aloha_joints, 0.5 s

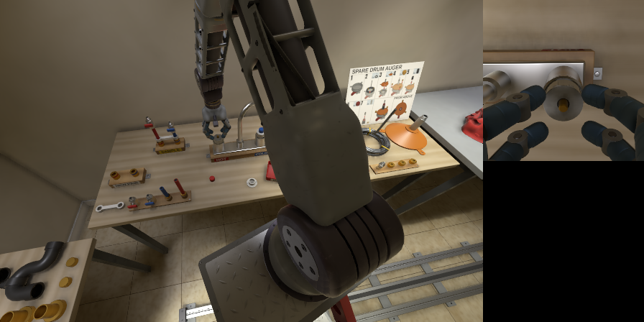R joints 1 45 105 0 30 -75, 753 -14 151, 0 0 -100, 28 96 0, 30, tips 19 -22 146, 18 24 146, -18 24 146, -18 -22 146. Torso joints 538. Base. Head -28 54. Camera 199 156 721, 53 -27 -81, -46 -89 0
[0.025, 0.787, 1.836, -0.003, 0.518, -1.309, 0.24, 0.019, -0.022, 0.146, 0.018, 0.024, 0.146, -0.018, 0.024, 0.146, -0.018, -0.022, 0.146, 0.538, 0.000, 0.000, 0.000, -0.481, 0.936]

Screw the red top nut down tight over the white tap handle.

[-0.080, 0.712, 2.012, 0.005, 0.423, -1.367, 0.29, 0.018, -0.026, 0.146, 0.018, 0.026, 0.146, -0.018, 0.026, 0.146, -0.018, -0.026, 0.146, 0.538, 0.000, 0.000, 0.000, -0.483, 0.936]
